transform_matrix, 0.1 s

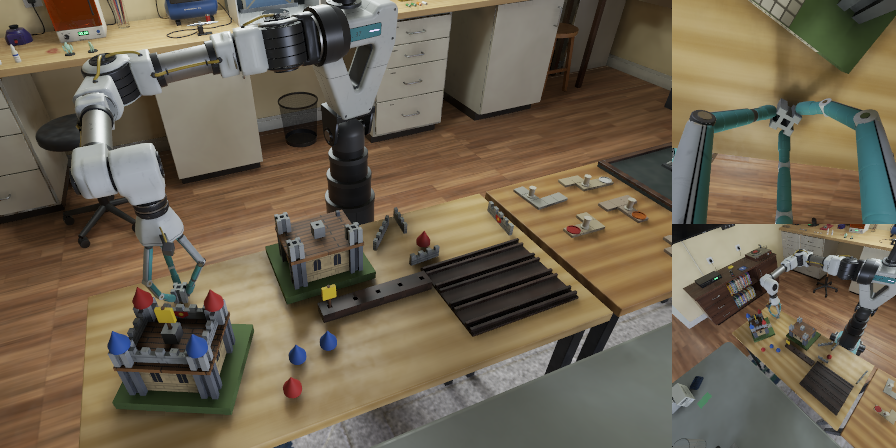R 311 -614 27, 0 0 -100, -52 -85 0, 28, tips 0 -16 199, 20 11 199, -19 12 200. Base. Camera 1082 -665 720, -69 38 -61, 51 86 -4
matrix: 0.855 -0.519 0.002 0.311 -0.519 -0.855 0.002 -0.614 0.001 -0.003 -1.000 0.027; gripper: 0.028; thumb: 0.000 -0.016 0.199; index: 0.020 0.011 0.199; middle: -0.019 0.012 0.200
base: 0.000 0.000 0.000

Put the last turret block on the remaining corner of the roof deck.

matrix: 0.855 -0.519 0.002 0.310 -0.519 -0.855 0.002 -0.614 0.001 -0.003 -1.000 0.028; gripper: 0.010; thumb: 0.000 -0.007 0.195; index: 0.004 0.002 0.194; middle: -0.004 0.003 0.195
